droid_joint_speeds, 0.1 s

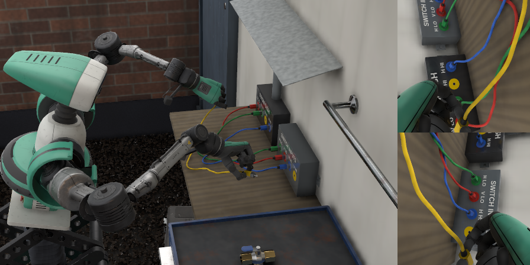R joints 139 63 -108 113 68 -57 -8, 620 -249 1013, 52 -47 -71, 64 77 -3, 3, tips 18 33 106, 18 59 108, 7 45 62, -10 43 56, -22 42 51. L joints 141 53 -110 112 67 -61 1, 618 194 1014, 51 51 -69, -64 76 8, 4, tips 18 -33 106, 18 -59 108, 7 -45 62, -10 -43 56, -22 -42 51. Torso joints 141. Base. Camera 252 -1611 2020, 14 84 -52, 99 -16 -1

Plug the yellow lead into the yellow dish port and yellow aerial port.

[-0.42, -0.25, 0.29, -0.96, 1.65, 0.50, -2.33, 1.00, 0.000, 0.000, 0.000, 0.000, 0.000, 0.000, 0.000, 0.000, 0.000, 0.000, 0.000, 0.000, 0.000, 0.000, 0.000, -0.38, -0.34, 0.26, -0.87, 1.13, 0.61, -1.81, 1.00, 0.000, 0.000, 0.000, 0.000, 0.000, 0.000, 0.000, 0.000, 0.000, 0.000, 0.000, 0.000, 0.000, 0.000, 0.000, 0.000, 0.000, 0.000, 0.00]
